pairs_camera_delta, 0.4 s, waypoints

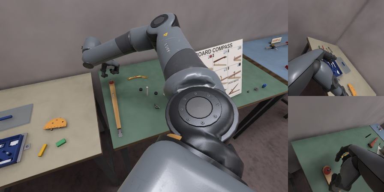R -198 -122 794, -15 75 65, 69 -39 61, 22, tips 17 20 107, 26 73 109, 6 44 75, -13 40 66. L -413 238 292, 2 -50 87, 100 -4 -5, 96, tips 17 13 122, 29 -106 123, 6 -107 125, -18 -107 121. Base. Head -55 47. Camera 573, 0 -68 -73

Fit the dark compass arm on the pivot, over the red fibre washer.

R: position x=-27 y=-10 z=-98 rotation rx=+3.8 ry=-19.4 rz=-13.2 grip=+1 thumb thumb_x=+0 thumb_y=+0 thumb_z=+0 index index_x=+0 index_y=+0 index_z=+0 middle middle_x=+0 middle_y=+0 middle_z=+0 ring ring_x=+0 ring_y=+0 ring_z=+0 | L: position x=+0 y=+0 z=+0 | base forward=+0 left=+0 turn_left=+0.0
